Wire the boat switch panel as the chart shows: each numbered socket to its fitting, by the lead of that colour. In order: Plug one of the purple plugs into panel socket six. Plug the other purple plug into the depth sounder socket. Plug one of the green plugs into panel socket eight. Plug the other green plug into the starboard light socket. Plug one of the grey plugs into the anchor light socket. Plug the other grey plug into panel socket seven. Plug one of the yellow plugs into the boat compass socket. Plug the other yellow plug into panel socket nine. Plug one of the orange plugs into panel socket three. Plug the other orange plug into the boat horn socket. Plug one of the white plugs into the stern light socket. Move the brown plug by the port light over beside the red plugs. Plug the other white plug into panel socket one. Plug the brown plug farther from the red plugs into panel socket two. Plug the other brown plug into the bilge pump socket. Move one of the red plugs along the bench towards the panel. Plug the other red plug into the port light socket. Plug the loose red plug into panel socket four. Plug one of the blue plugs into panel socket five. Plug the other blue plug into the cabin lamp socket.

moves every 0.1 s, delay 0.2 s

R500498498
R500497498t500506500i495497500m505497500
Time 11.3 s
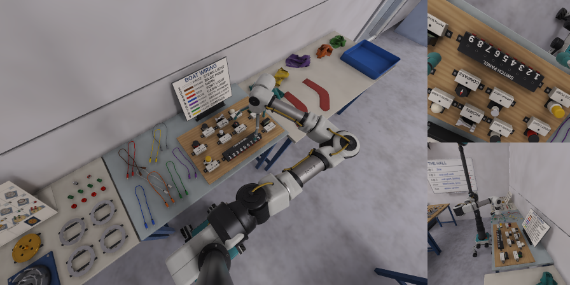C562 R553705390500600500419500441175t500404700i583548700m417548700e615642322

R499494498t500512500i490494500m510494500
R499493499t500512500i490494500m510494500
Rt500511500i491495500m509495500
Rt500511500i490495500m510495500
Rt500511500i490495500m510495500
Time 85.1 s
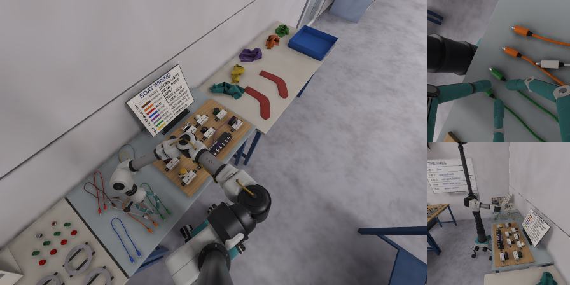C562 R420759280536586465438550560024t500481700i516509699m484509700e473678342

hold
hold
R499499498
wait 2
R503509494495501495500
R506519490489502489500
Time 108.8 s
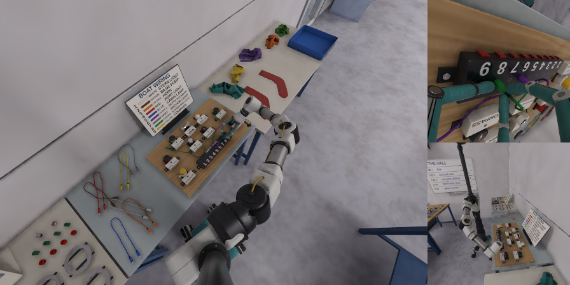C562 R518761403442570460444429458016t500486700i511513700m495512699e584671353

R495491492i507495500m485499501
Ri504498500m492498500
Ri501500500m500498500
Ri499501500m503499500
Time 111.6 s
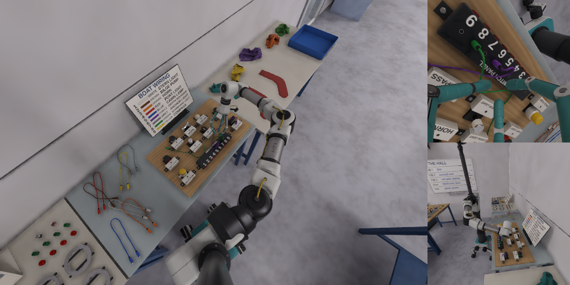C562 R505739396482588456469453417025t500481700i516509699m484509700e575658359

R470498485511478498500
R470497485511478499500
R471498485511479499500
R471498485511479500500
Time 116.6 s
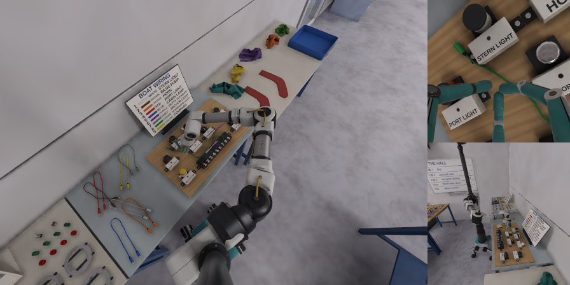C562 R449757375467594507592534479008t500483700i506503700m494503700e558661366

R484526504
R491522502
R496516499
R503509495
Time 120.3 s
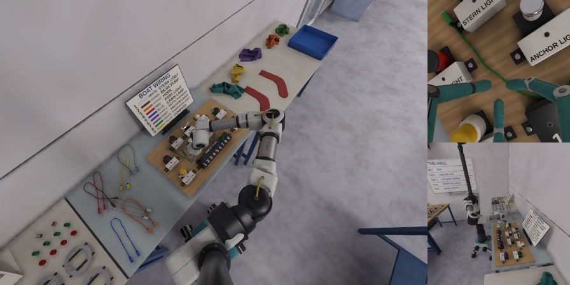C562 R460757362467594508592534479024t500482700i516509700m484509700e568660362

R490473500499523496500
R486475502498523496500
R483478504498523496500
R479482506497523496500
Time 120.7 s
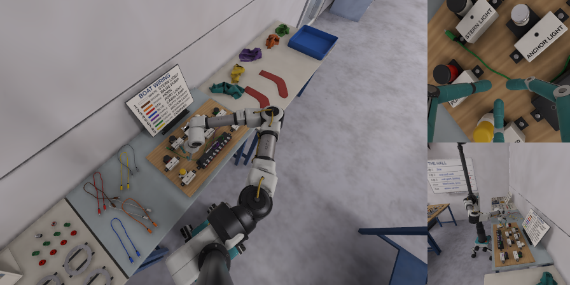C562 R459749363471595512587531463024t500482700i516509700m484509700e564657364

R477485507497523496500
R475488508497523496500
R474490508497523497500e461494505
R474493509497523497500
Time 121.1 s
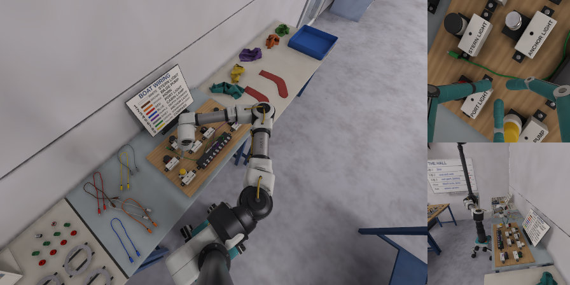C562 R453742365480597516573525437024t500482700i516509700m484509700e553655367

R473495509497523497500
R474497509497523497500
R474498509497523498500
R474498510497523499500
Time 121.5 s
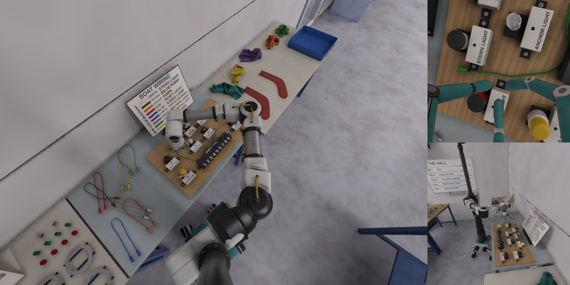C562 R445741369489598516554520418024t500482700i516509700m484509700e539655369

R474498510497523499500
R474498510496523499500
R474499510496522499500
R474500510496523500500
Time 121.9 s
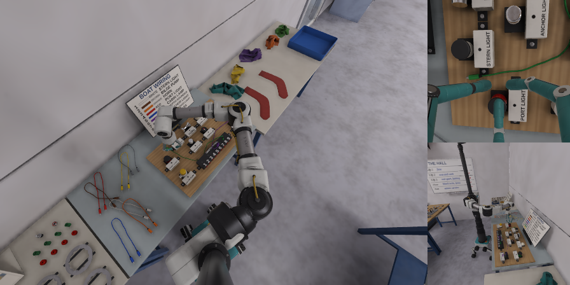C562 R437741372495599515534516407024t500482700i516509700m484509700e527656369

R475500510496523500500
R475501510496523500500
R475504509496523500500
R477508509497523501500
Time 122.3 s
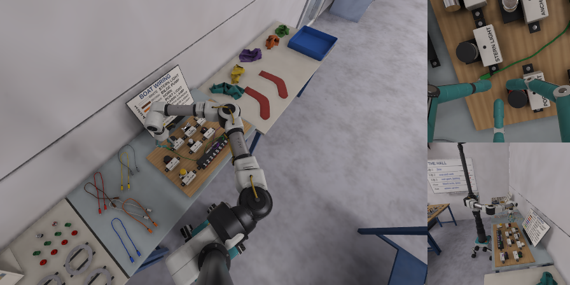C562 R429741375499599510508510401024t500482700i516509700m484509700e517657367

R479512508497523501500
R483516507497523502500
R487520505497522502500
R492522503497518502500
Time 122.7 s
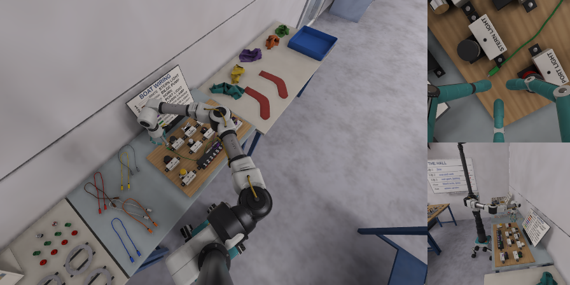C562 R420744379501600504477505403024t500482700i516509700m484509700e507660365

R497522501498512501500
R499514499499507501500
R500507498
hold
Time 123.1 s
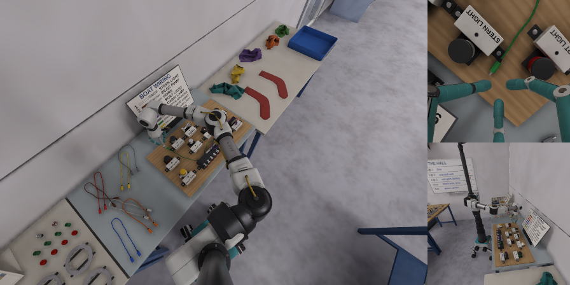C562 R417751381500600500456500410024t500482700i516509700m484509700e503665363

hold
R503512500500501500500
R506526502500503500500
R509539503500504500500
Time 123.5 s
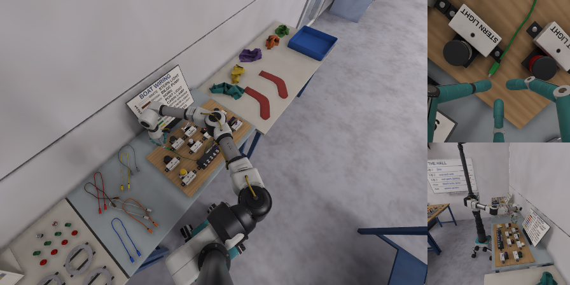C562 R417753381500600500454500411024t500482700i516509700m484509700e503666363

R509542503501504500500
R506537502
R503529500
R501517499
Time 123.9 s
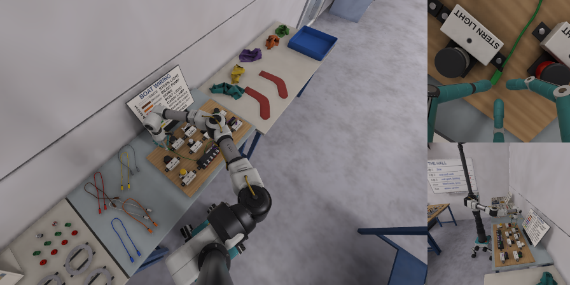C562 R419764382500600500450500413024t500482700i516509700m484509700e504672362

R500507499500500500500
hold
hold
hold
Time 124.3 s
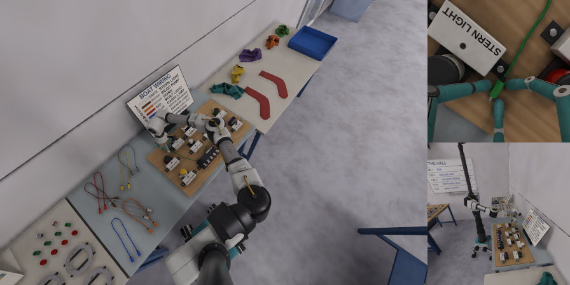C562 R420772382500600500449500414024t500482700i516509700m484509700e504675361

Rt500505500i495497500m505497500
hold
Rt500505500
Rt500502499i498499499m502499499
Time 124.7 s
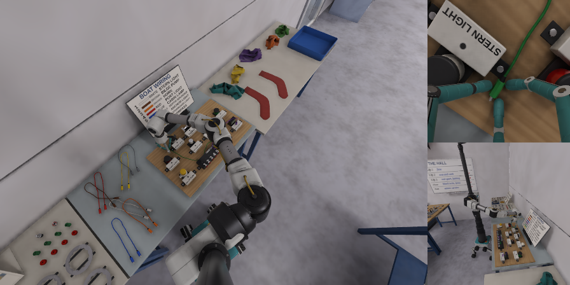C562 R420772382500600500449500414020t500484700i514508700m486508700e504676361

Rt500506498i493496497m507496497
Rt500510496i488493495m512493495
Rt500512496i487491495m514491495
Ri491492496
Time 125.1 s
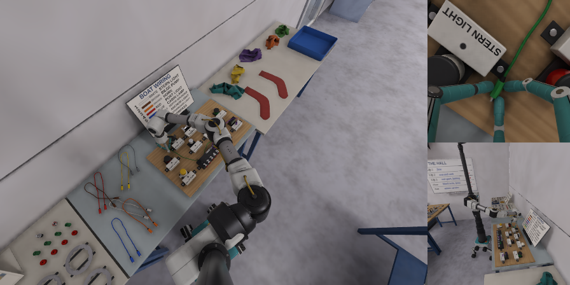C562 R420772383500600500449500414015t500486699i511507699m488508699e504676361

Ri492492496
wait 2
R498494497500499500500
R496489496500496500500
R493487495500489500500
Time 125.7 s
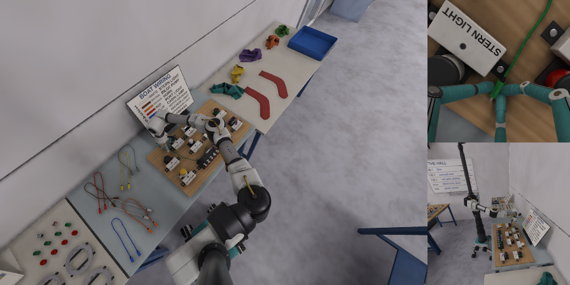C562 R420772382500600500449500414008t500486699i506507697m494507698e504676361

R491490494500483500500
R489494494500479500500
R488497493500478500500
R487498492501477500500
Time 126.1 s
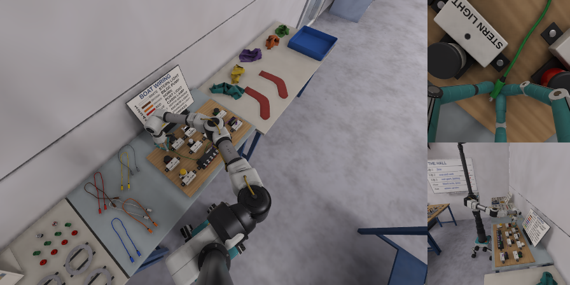C562 R418769381500600500461500408008t500486699i506507697m494507698e502674361

R487498492501477500500
R487498493501477500500
R487499493500477500500
R488499492500477500500
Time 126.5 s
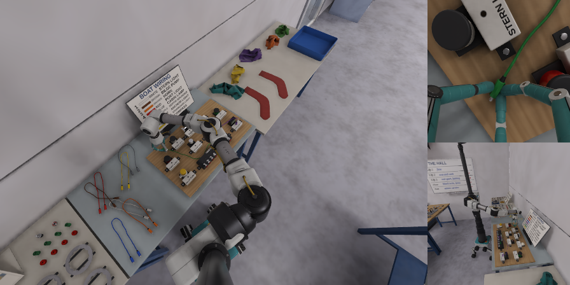C562 R414768379500600500487500401008t500486699i506507697m494507698e499674359

R488499492500477500500
R487499492500477500500
R487499493500477500500
R487499492500477500500
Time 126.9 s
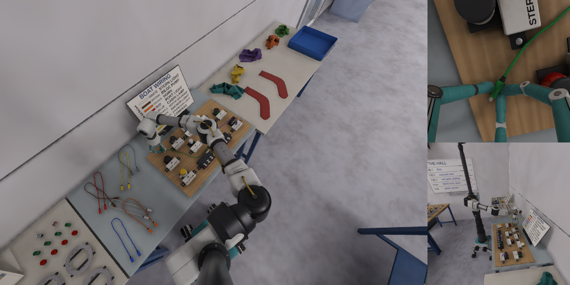C562 R409768377500600500515500401008t500486699i506507697m494507698e494674357

R488499492500477501500
R489500493501477501500
R490501493501478500500
R491505494501483500500
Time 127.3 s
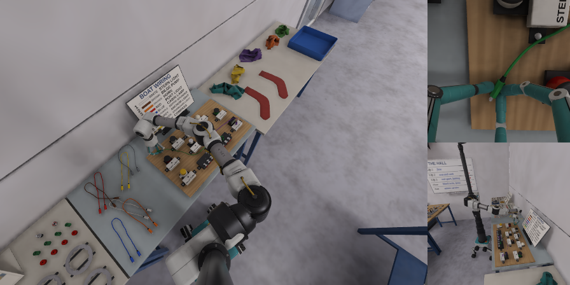C562 R406768375500600500538500407008t500486699i506507697m494507698e490674355

R492508495500489500500
R495507496
hold
hold
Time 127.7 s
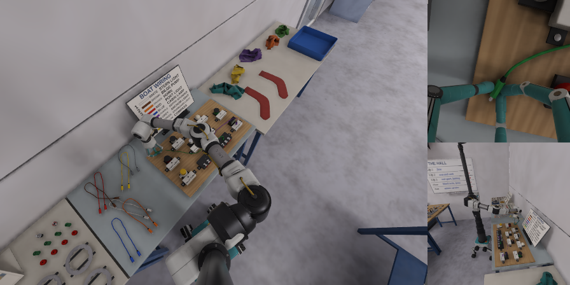C562 R402771374500600500557500418008t500486699i506507697m494507698e487675353

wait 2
Rt500509497i495493498m505493497
Rt500504499i501497500m499497499
Rt500498500i508501502m492501501
Rt500496501i510502502m490502502
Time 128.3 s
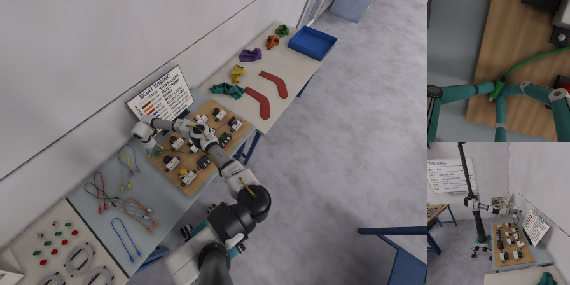C562 R402771373500600500558500418008t500486699i506507697m494507698e486676353

Rt500496500i511502502m490502502
Ri507502501m495502501
Ri502501500m499501500
hold
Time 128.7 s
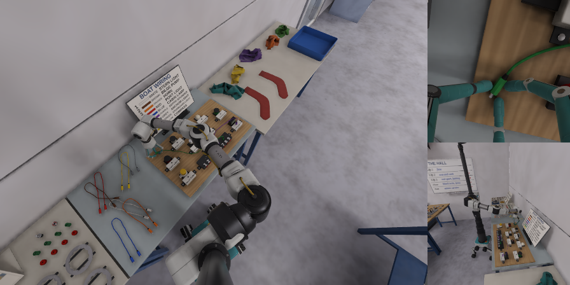C562 R402771373500600500558500418022t500482700i515509699m485508699e486676353

Rt500501500i498499500
hold
R500496499t500503499i496498499m504497499
R500490498t500507498i491495497m509494497
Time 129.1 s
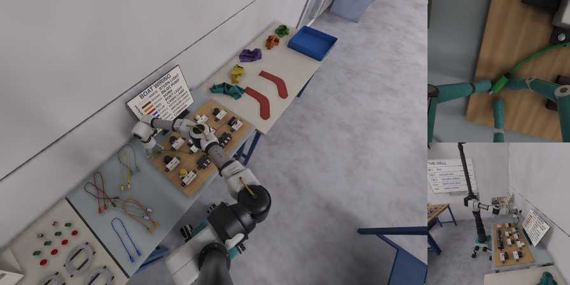C562 R402771373500600500558500418025t500481699i517510699m484510700e486676353

R500481498t500505499i493496498m507496498
R501472496t500502500i497498499m502499499
R502467496t500495502i506503502m493504502
R503465494i507504502
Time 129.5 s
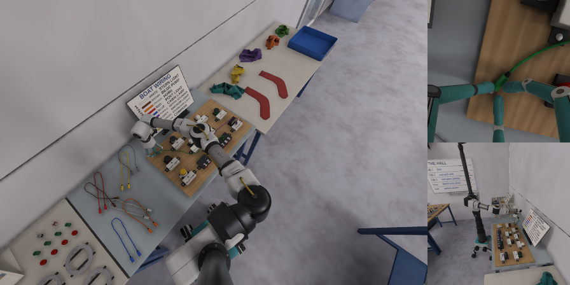C562 R402769373500600500558500418010t500487698i509506697m491505697e487675353

R503467494t500496501
R503472494
R502480496
R501488496
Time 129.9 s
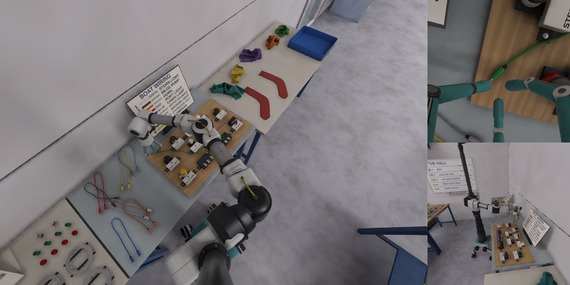C562 R403758372500600500558500418023t500482700i515509699m485509699e490669356

hold
hold
hold
R503500500501492503500
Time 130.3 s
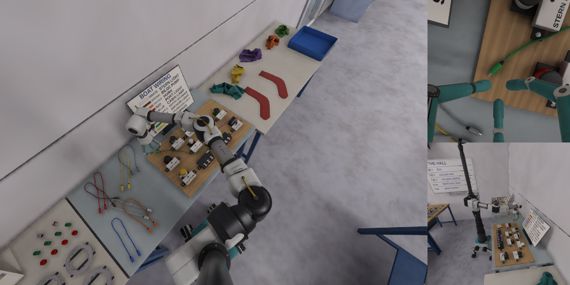C562 R403753371500600500558500418024t500482700i516509699m484509699e491666357

R506501502502485506500
R509501503503480508500
R510501504503479509500
R510501503503479509500
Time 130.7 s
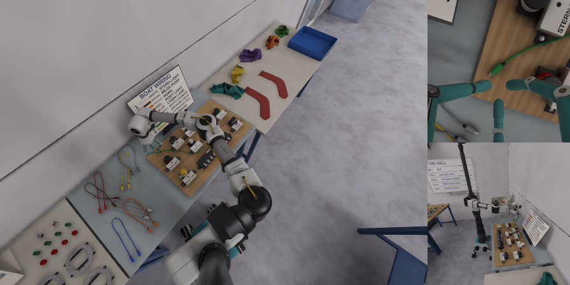C562 R404753372496600501566504425024t500482700i516509699m484509699e494667359

R510502503503478509500
R510502503503478509500
R509502504503478509500
R509501505502479509500
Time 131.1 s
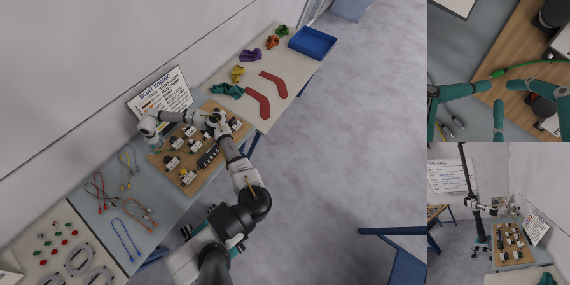C562 R407754374485599502582514444024t500482700i516509699m484509699e504668363

R509502504502479509500
R509502504503479509500
R509502504503478509500
R509502504503478509500
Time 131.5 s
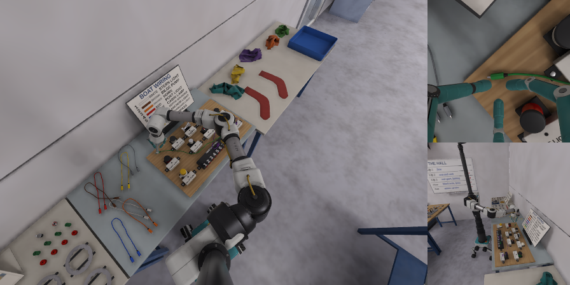C562 R409755375474597500591524466024t500482700i516509699m484509699e514670365

R510502505503478509500
R509502505503479510500
R509502505503479510500
R509502505503479509500
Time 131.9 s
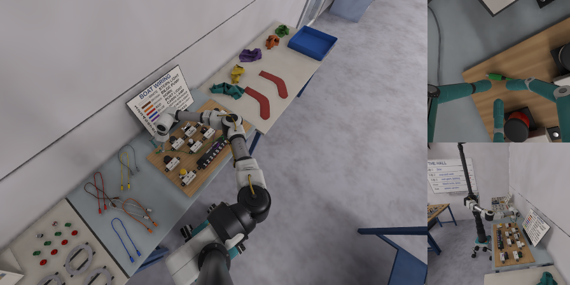C562 R411756377465594495593535492024t500482700i516509699m484509699e523674366

R508502505503478509500
R508502505503478509500
R508503504502479509500
R506501503502486507500
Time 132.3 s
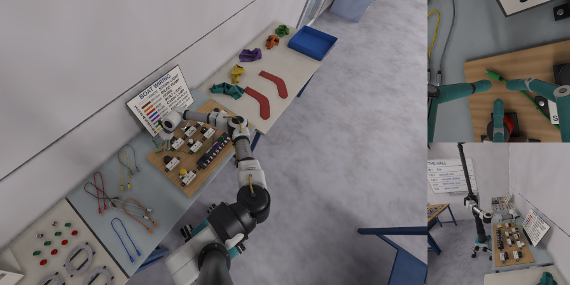C562 R413757378457590488588544516024t500482700i516509699m484509699e530678365

R503500501
hold
R499499498500499500500
hold
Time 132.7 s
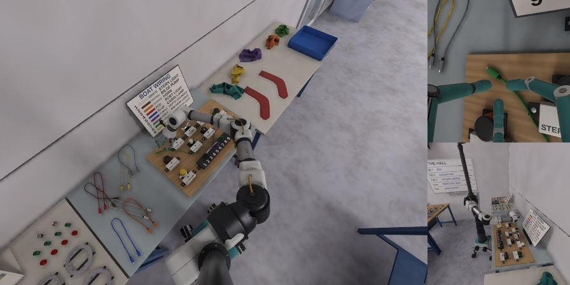C562 R415757379453586483581550530024t500482700i516509699m484509699e533682364

hold
hold
R493508496498501507500
R486519494495501514500
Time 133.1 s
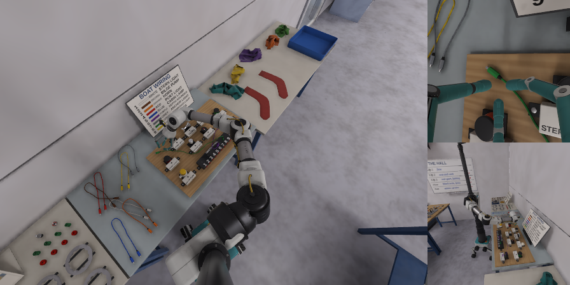C562 R415757379453586482581550531024t500482700i516509699m484509699e533682364

R482530492493501519500
R482532493493502519500
R487530494495502514500
R492526496
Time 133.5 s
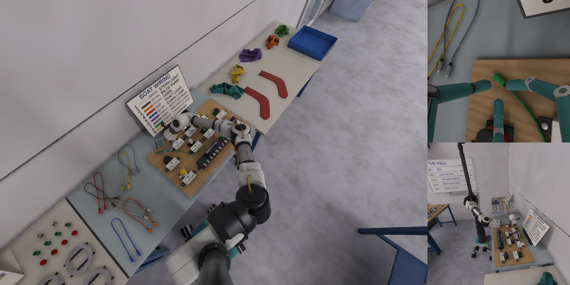C562 R409763377441577478573563527024t500482700i516509699m484509699e534689361

R496516497
hold
hold
Rm500502501
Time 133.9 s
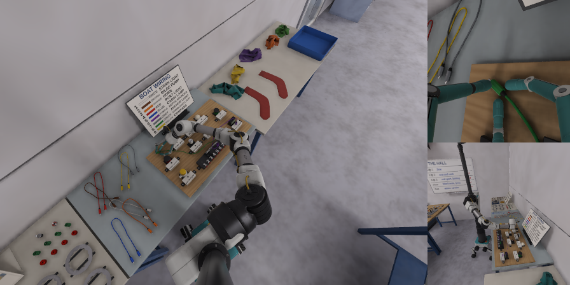C562 R406771377433571476567571523023t500482700i515508699m484508699e533700357

Rm500503501
Ri501503501
Rt500505500i487495498m513495498
hold
Ri490496498m510496498
Ri494498499m507499498
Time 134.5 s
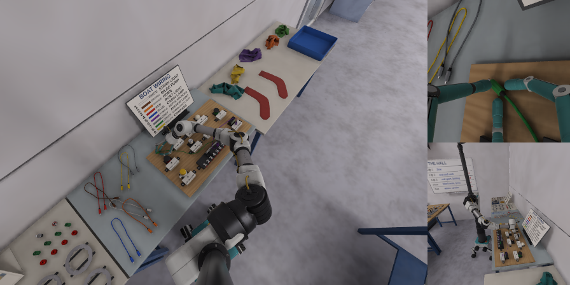C562 R406771377433570476566571523019t500482700i514507699m486506699e533700357

Rt500501500i494499499
Rt500502499
hold
hold
